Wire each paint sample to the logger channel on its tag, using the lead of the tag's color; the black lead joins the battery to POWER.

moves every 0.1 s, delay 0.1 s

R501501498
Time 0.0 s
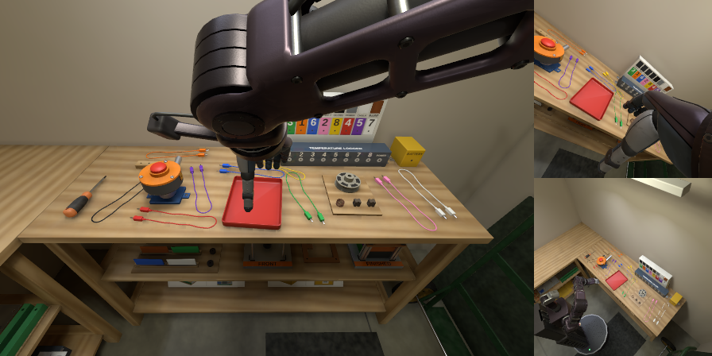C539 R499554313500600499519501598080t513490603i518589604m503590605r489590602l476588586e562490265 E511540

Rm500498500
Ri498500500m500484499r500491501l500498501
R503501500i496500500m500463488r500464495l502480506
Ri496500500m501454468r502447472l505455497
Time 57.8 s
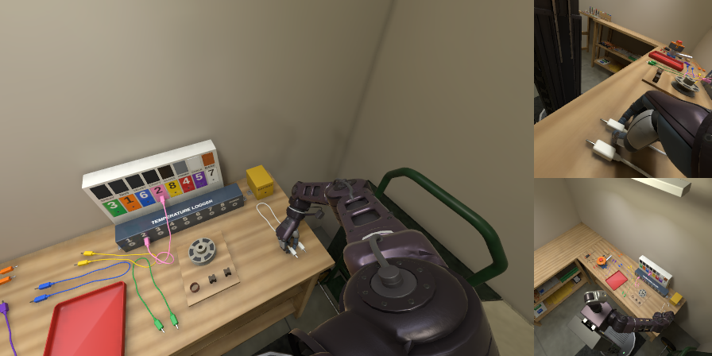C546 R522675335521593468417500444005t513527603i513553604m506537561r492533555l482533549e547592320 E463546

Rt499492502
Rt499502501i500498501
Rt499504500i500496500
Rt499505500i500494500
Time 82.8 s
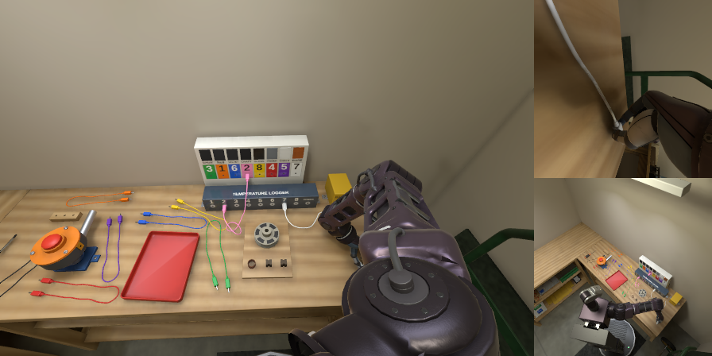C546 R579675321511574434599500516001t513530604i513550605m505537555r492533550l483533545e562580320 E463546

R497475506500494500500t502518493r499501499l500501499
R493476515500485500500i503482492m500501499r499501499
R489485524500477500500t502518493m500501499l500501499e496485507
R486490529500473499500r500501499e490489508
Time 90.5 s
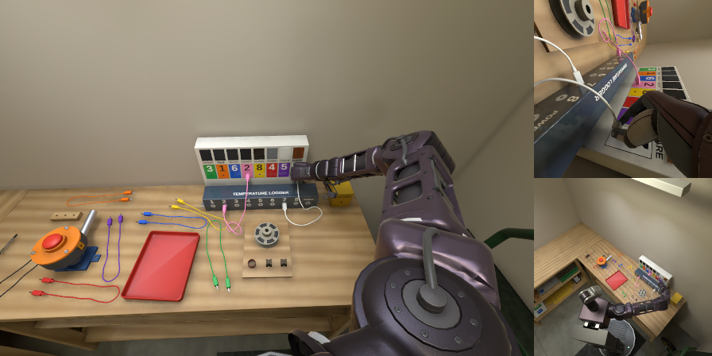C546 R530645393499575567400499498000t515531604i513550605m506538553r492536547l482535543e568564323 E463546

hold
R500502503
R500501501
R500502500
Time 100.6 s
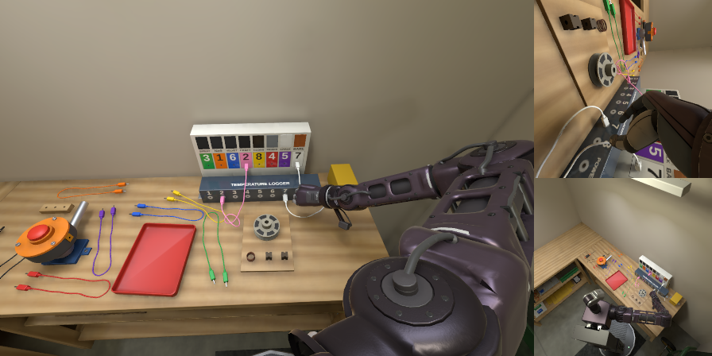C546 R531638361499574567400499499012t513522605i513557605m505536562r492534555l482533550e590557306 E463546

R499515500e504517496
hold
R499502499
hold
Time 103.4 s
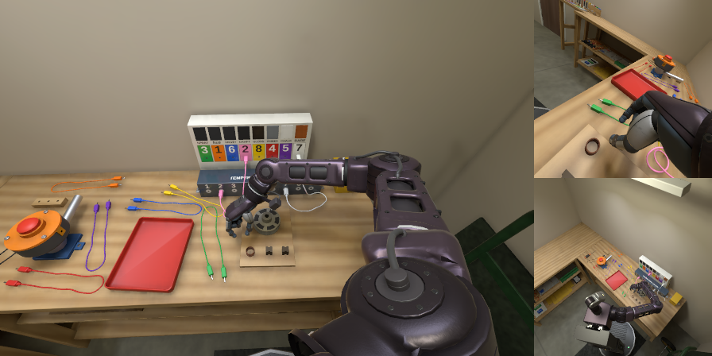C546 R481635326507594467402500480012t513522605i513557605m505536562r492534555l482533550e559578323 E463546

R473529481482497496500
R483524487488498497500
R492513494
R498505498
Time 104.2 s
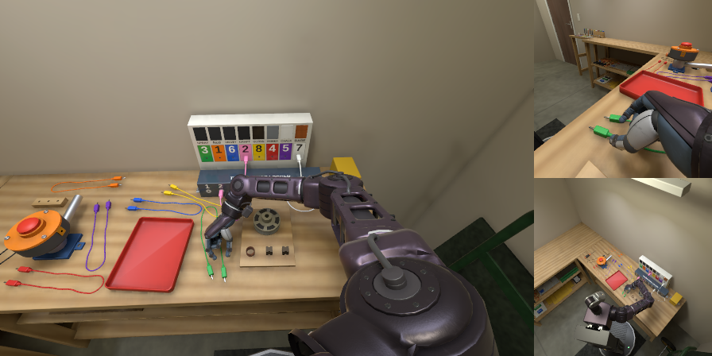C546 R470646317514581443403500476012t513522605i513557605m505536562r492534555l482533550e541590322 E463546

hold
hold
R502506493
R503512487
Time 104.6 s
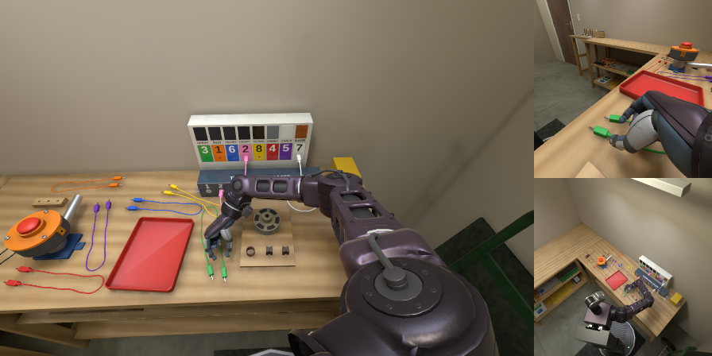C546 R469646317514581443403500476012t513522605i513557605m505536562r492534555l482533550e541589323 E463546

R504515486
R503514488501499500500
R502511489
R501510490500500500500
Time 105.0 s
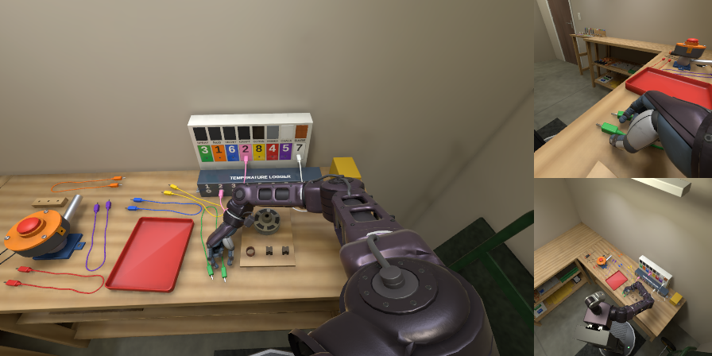C546 R471651312514581443403500475012t513522605i513557605m505536562r492534555l482533550e542591321 E463546

R501506494
hold
hold
hold
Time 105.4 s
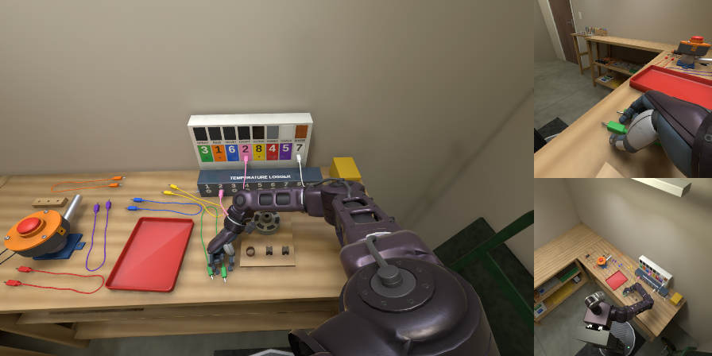C546 R471653310514581443403500475012t513522605i513557605m505536562r492534555l482533550e543592320 E463546

Rt500505500i500496500
hold
Rt499505500i500496500
Rt499505500i500495500
Rt499505500
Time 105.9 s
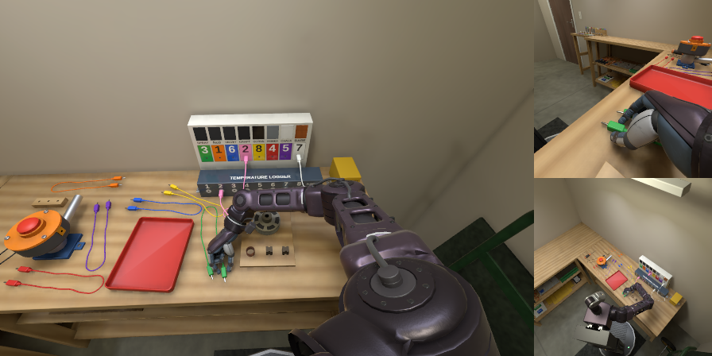C546 R471653310514581443403500475006t514526605i513553605m505536562r492534555l482533550e543592320 E463546

Rt499506500i500495500
Rt499503499i500498499
Rt499507497i501494498m500500499r500500499
Rt500511495i502490496m500500497r500500497l500500498
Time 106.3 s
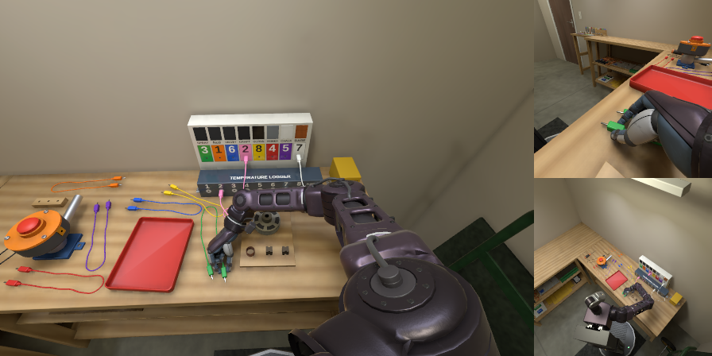C546 R471653310514581443403500475003t514528605i513551605m505537562r492534555l482533550e543592320 E463546

Rt500509497i501492498
Rt500505499i501495499m500500497l501500498
Rm500500497r500500498l501500498
Rr500500498
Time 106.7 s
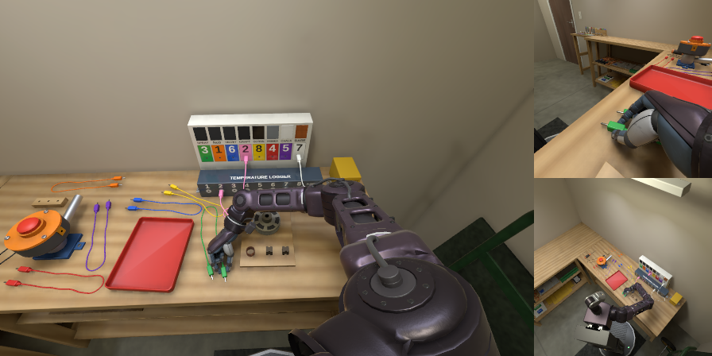C546 R471653310514581443403500475002t513529604i513551606m505537559r492534553l482533548e543592320 E463546

Rm500500498r500501498
hold
Rl500501499
hold
R500502499
R501503499
Ri500494498
Rt501506498i501492497m500500499r500501499
Rt501507498i501491497m500500498l500500499
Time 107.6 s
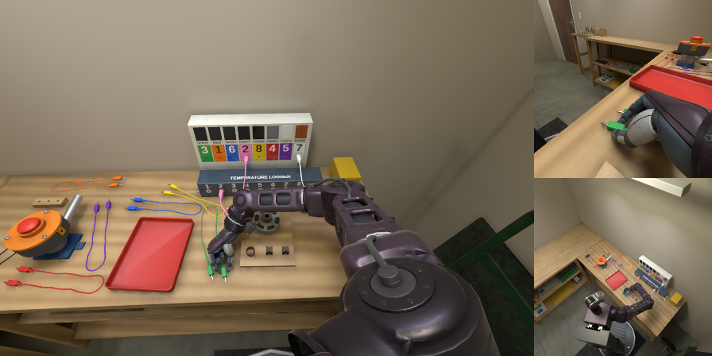C546 R472653310514581443403500475002t514530605i513551606m505537557r492535550l482534545e543593320 E463546

Rt501509497i502490497r500501498l500500498
R500500499t501512496i502487496m500500498
R500489499t501518493i503482492l500501499
R500476499t501515494i502484493m500501498r500500499l500501499
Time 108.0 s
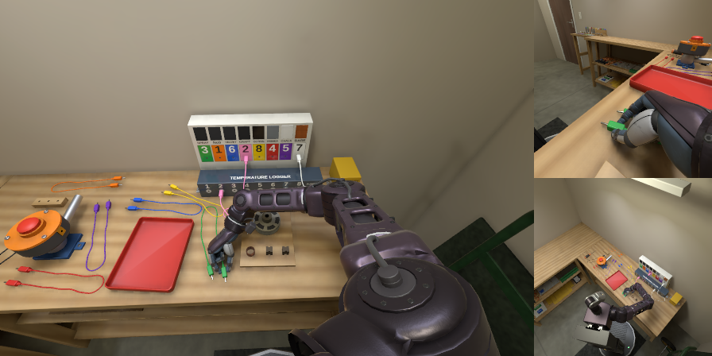C546 R472653310514581443403500475001t514530604i514551605m505537555r492536548l482534544e543592320 E463546

R500464499t500510497i501490497
R500459499t500509497i501492497
R499454499t501511496i502489496e512475510
R499452499t501513495i502487495e510474510
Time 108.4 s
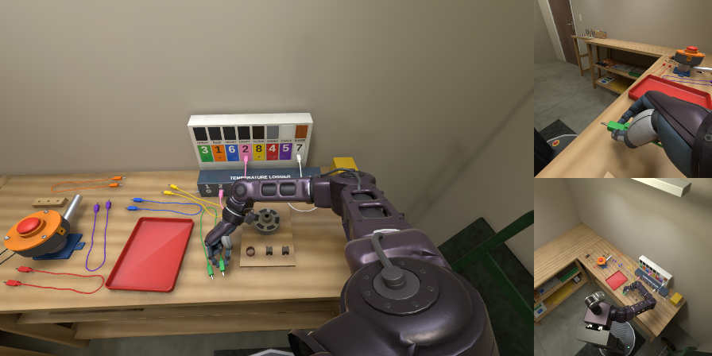C546 R472640310514581443403500475002t513530604i513550605m505538553r492536548l482535543e547586323 E463546

R500459499t502515495i503485495
R500469499t502517494i503484493r499501499
R500483498t502518493i503482492
R499494499t501512496i501487495
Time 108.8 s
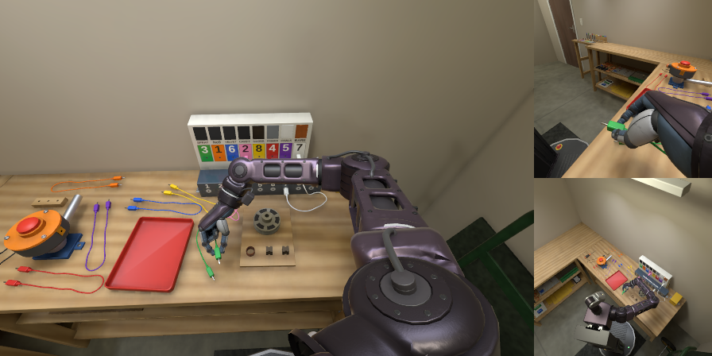C546 R472622310514581443403500475001t514530604i514550605m505538553r492536547l482535543e550578326 E463546

Rt501508498i501492498
hold
hold
hold
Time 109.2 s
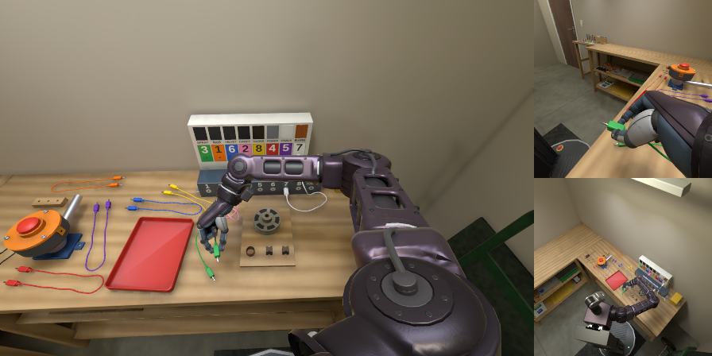C546 R472620310514581443403500475002t514529605i513551605m505538553r491536547l482535543e551577326 E463546

B501503498
B504509495
B507517490
R497501498 B511525486
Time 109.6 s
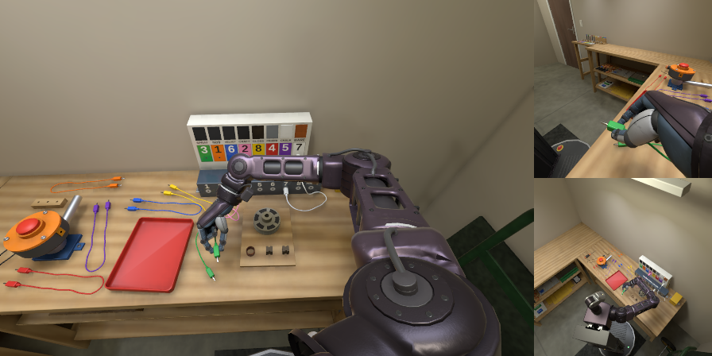C546 R471621310514581443403500475002t514529605i513551606m505538553r491536547l482535543e549578326 E463546

B514533481
B517540477
B520546474
B523552471
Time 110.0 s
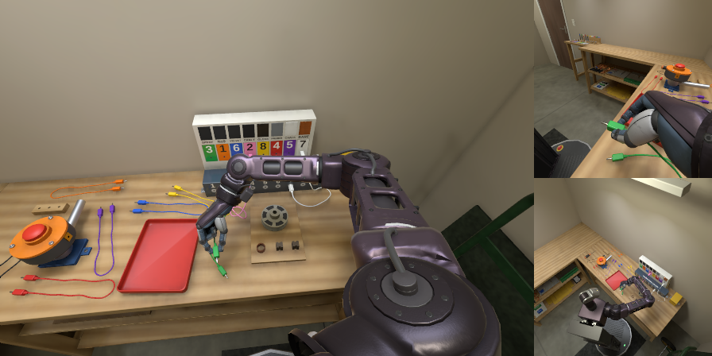C546 R471621309514581443403500475002t514529605i513551606m505538553r491536547l482535543e550578326 E463546

B525555468
B526559466
B527561465
B528563464
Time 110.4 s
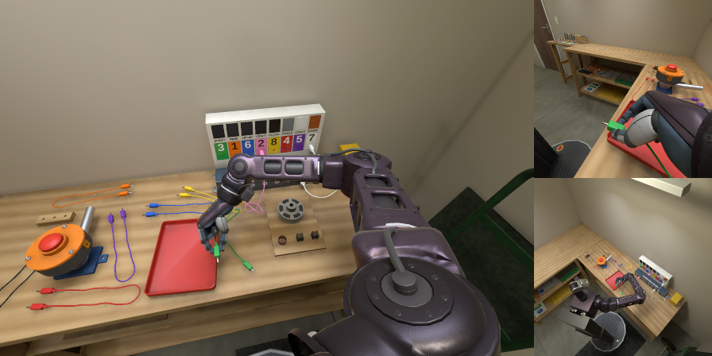C546 R474621309515581443403501475002t514529605i513551606m505538553r491536547l482535543e556577325 E463546

B529562463
B528561464
B527561466
B525557468
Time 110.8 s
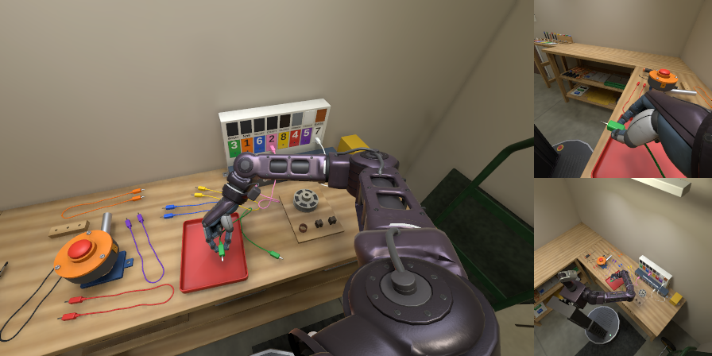C545 R476619313514582444403500475002t514529605i513551606m505538553r491536547l482535543e558576331 E463546

B524553469
B522548471
B518542475
B515536479
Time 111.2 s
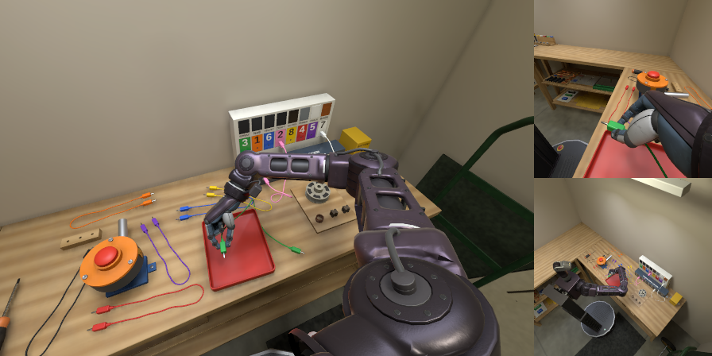C545 R477620314514581443403500475002t514529605i513551606m505538553r491536547l482535543e559576329 E463546

B513530483
B510522487
B505514492
hold
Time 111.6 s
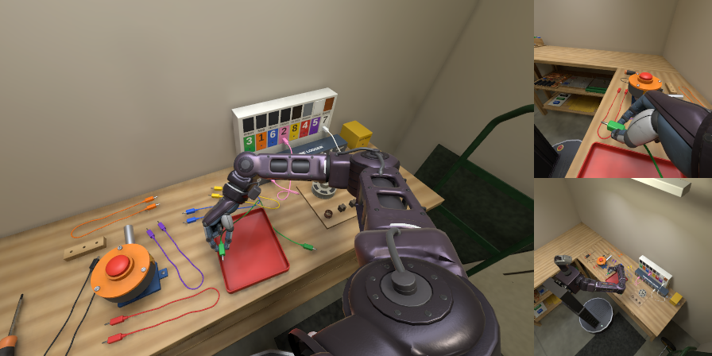C546 R477620309515580442403500475002t514529605i513551606m505538553r491536547l482535543e560575323 E463546

hold
hold
hold
hold
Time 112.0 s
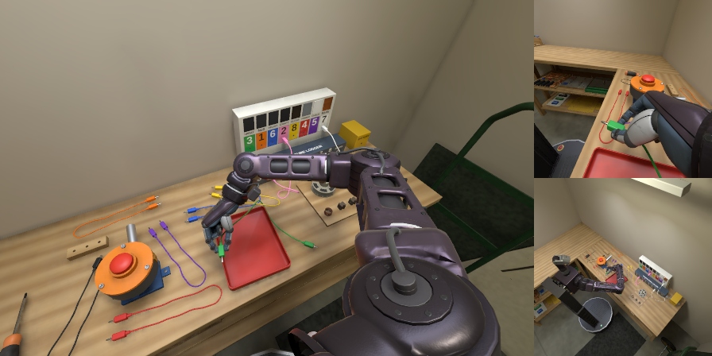C546 R476619309514581443403500475002t514529605i513551606m505538553r491536547l482535543e558575325 E463546

hold
hold
hold
hold
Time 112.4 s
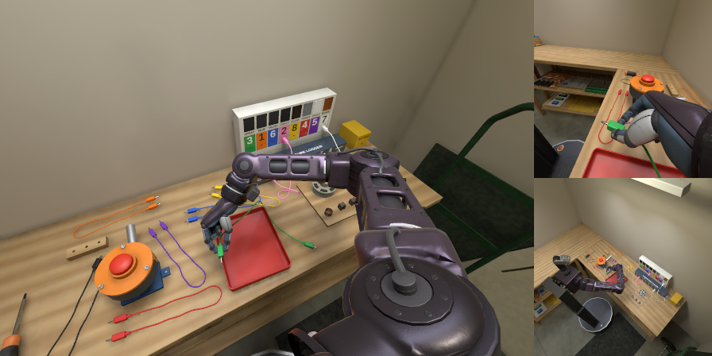C546 R476619309515581443403500475002t514529605i513551606m505538553r491536547l482535543e559575325 E463546

hold
hold
R508500508500507500500
R514501517500515499500t500508498i502491497
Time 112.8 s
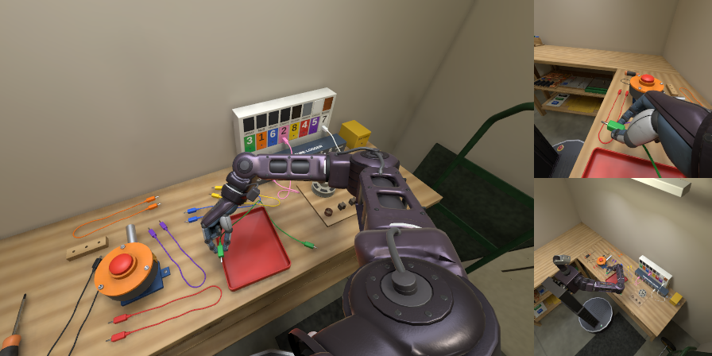C546 R476619309514581443403500476002t514529605i513551606m505538553r491536547l482535543e559575325 E463546

R520502524500522499500
R522503527500526499500
R521504526500527499500
R520505524500527498500
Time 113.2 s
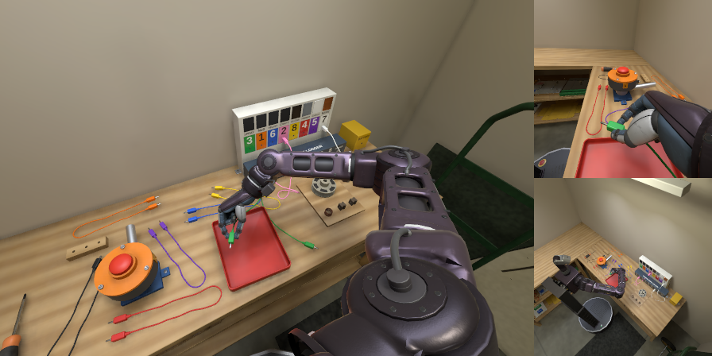C546 R483620319497581441400502508002t514529605i514550605m505538553r491536547l482535543e570572321 E463546

R519505523500528498500
R519505522500528499500
R519506522499527499500
R519507522499527499500
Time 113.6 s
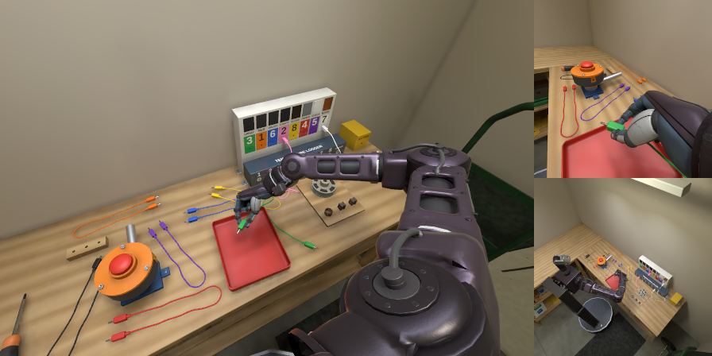C546 R489622329476581446412505547002t514529605i514550605m505538553r491536547l482535543e580566316 E463546

R519506522499528499500
R519506523499528499500
R519506522499527499500
R518506522499527499500
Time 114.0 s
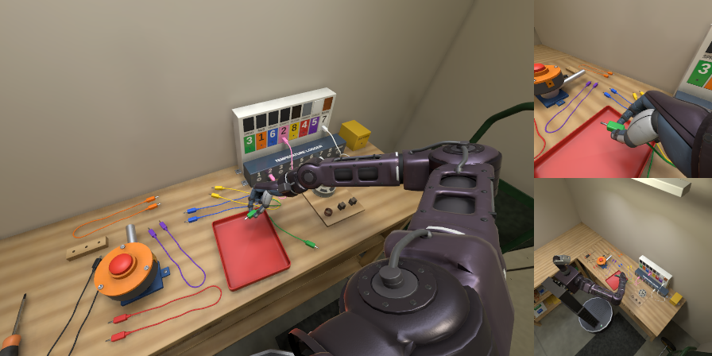C546 R495624339458581458437507577002t514529605i514550605m505538553r491536547l482535543e587561312 E463546

R518506521499528499500
R518506522499528500500
R518505523499528500500
R517505522498529500500t501510497i501491497
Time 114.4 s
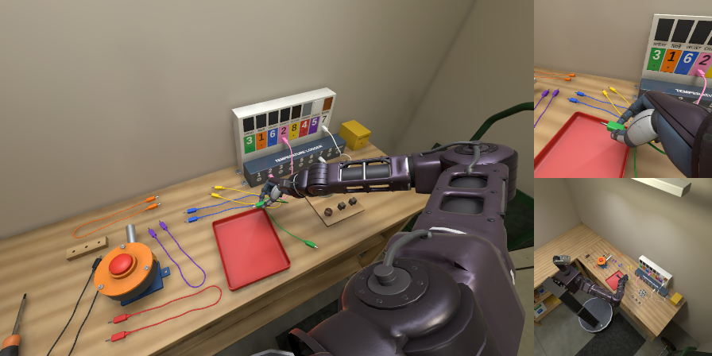C546 R502626348446581475471509595002t514529605i514550605m505538553r491536547l482535543e590560310 E463546

R517505522499529500500t501512496i501489496
R517506522499529500500t501514495i501487495
R517506521499529501500t501511496i501489496
R517506521499528501500t501513495i502487495e487514509
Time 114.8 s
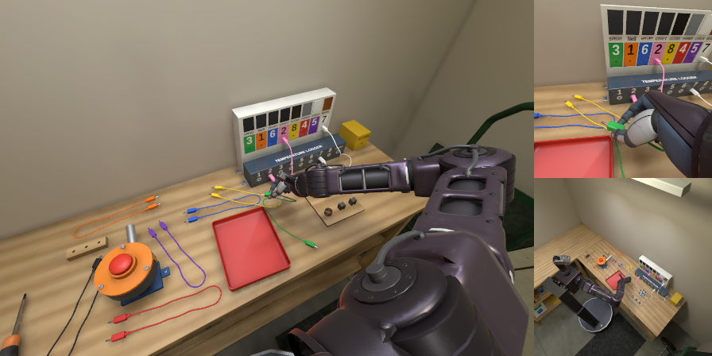C546 R508628358441581497510512599002t514530605i513550605m505538553r491536547l482535543e590561309 E463546

R516506521499528501500t502515494i503485494
R516506521499528501500t501513495i502487495
R516506520498528501500t501511496i502489496
R516506521498528501500t500509497i501491497
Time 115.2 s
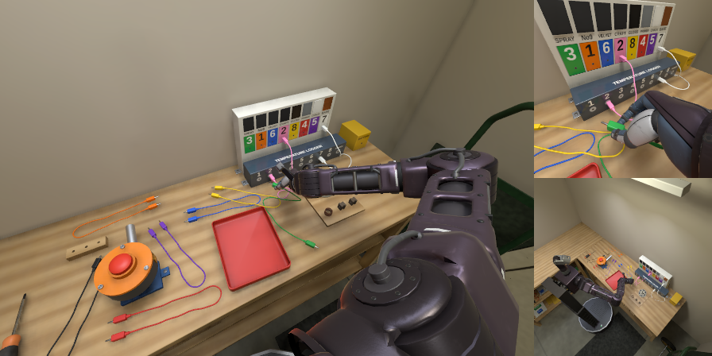C546 R514630368443580519548514587002t514529604i513550605m505538553r491536547l482535543e587564311 E463546

R516506522499528501500
R517507524499528501500t500508497i501492497
R517508526499526501500
R516512527499524501500
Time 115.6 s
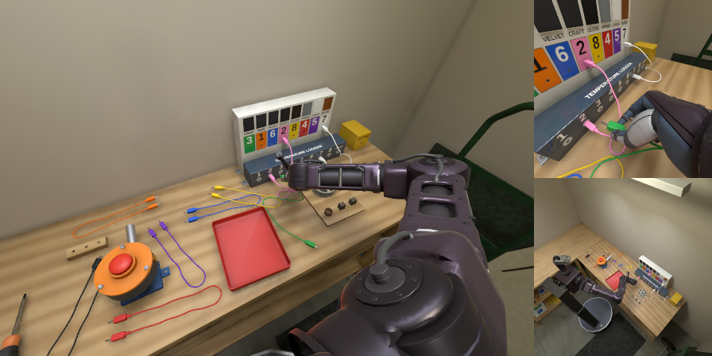C546 R520632378453580538578517561002t514529604i513550605m505538553r491536547l482535543e582570314 E463546

R510520523500516500500
R502528517500508500500t501511497i502490497
R498527512t501512497i502488496
R498520509t500515495i502487495
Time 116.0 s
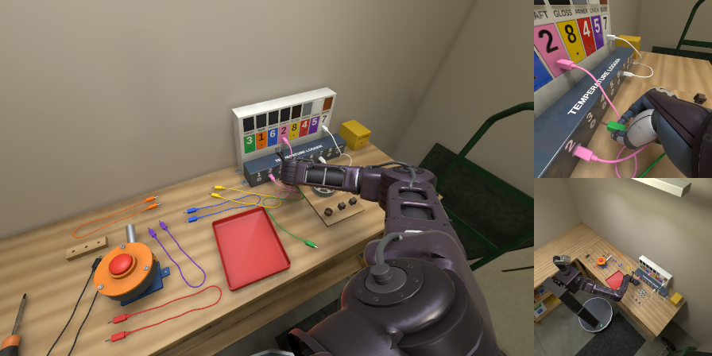C546 R523640387461580546588518544002t514529604i513550605m505538553r491536547l482535543e573578317 E463546

R499511505t500517494i502485494
R501505501t500511497i502490497
Rt500509497i501492497
hold
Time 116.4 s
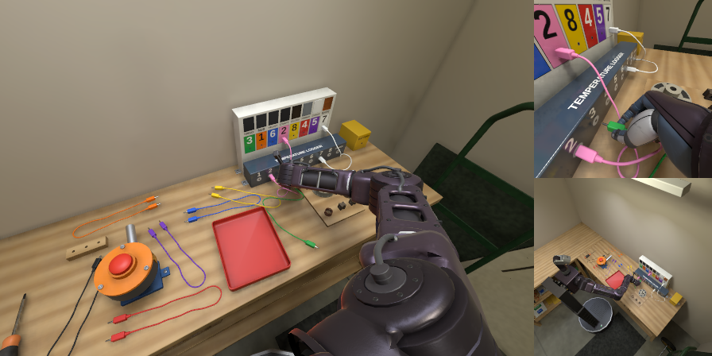C546 R522644389461580546588517544002t513530605i513550605m505538553r491536547l482535543e570582317 E463546

hold
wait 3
R503501500
hold
R503501500
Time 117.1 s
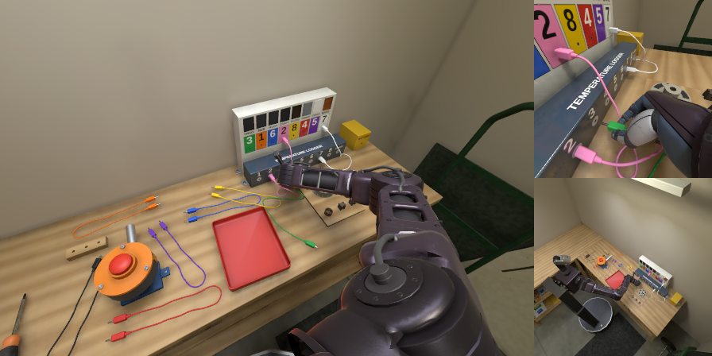C546 R523644389461580546588517544002t513530604i513551605m505538553r491536547l482535543e570582317 E463546

hold
hold
hold
hold
R500501500501502501500
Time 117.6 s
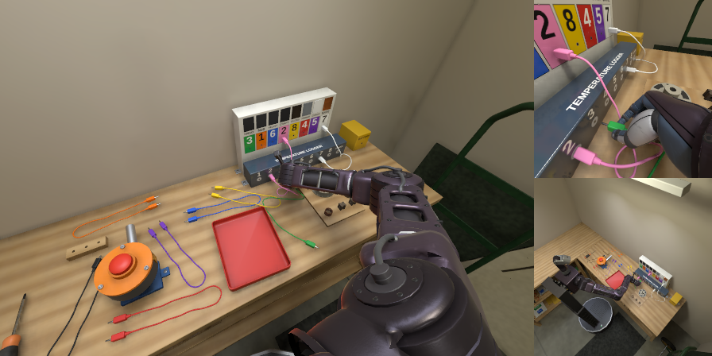C546 R523644389461580546588517544002t513530604i513551605m505538553r491536547l482535543e570582317 E463546

R499501501502503501500
R498502503502502501500e485504505
R498501505
R498501505
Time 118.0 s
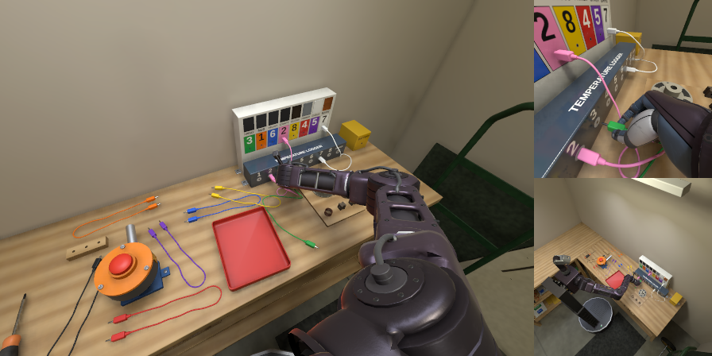C546 R522645391462579549589517542002t513530604i513551605m505538553r491536547l482535543e568582317 E463546

R500501504
R500501502
R501501502
R501501501
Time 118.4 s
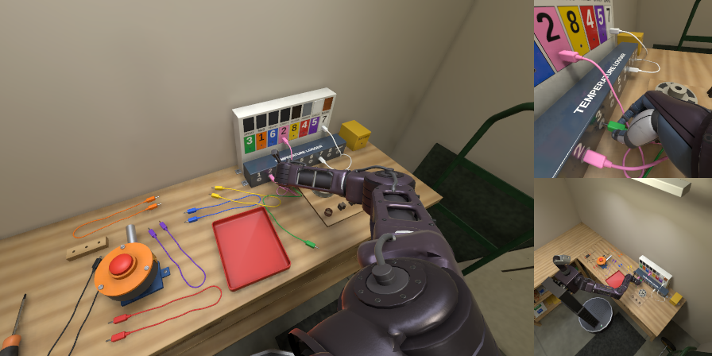C546 R521645392461578549589517542002t513530604i513551605m505538553r491536547l482535543e567583318 E463546

hold
hold
R501501501
R500501502
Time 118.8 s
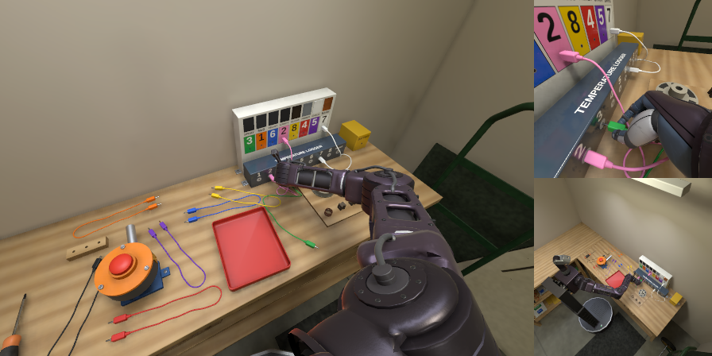C546 R521645392461578549589517542002t513530604i513551605m505538553r491536547l482535543e566583318 E463546

hold
hold
Rt501511497i502489497
Rt501513496i502487496
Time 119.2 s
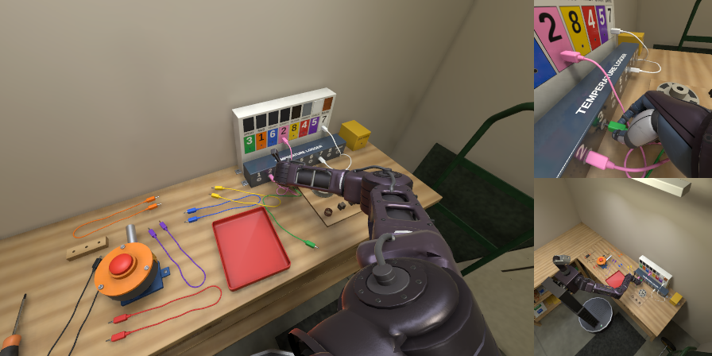C546 R520645393462578549589517542002t512530604i513551605m505538553r491536547l482535543e566583319 E463546

Rt502515495i503485495
Rt502516494i503483494
Rt502518493i503481492
Rt503519493i503480492
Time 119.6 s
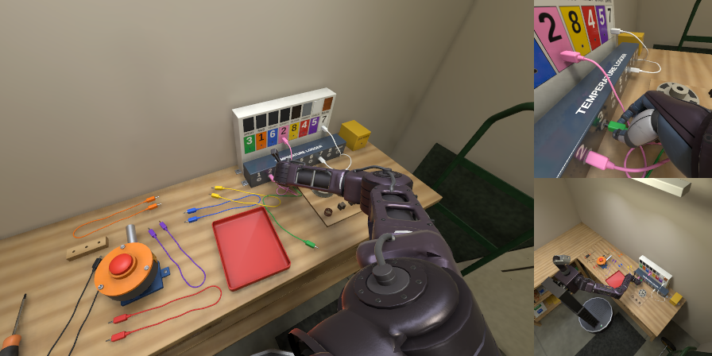C546 R520645393462578549589517542001t512531604i513551605m505538553r491536547l482535543e566583319 E463546

Rt502516494i503483494
R499501502t504525488i505474487m500500501
R496501505t505533481i507466480
R494500507t505533481
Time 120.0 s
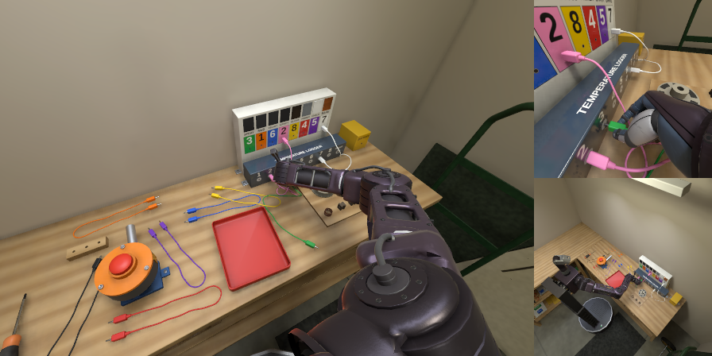C546 R520645394462579549589517542000t512531604i513551605m505538553r491536547l482535543e565583319 E463546

R494500506i507466479
R495500505m500500499
hold
R497501503
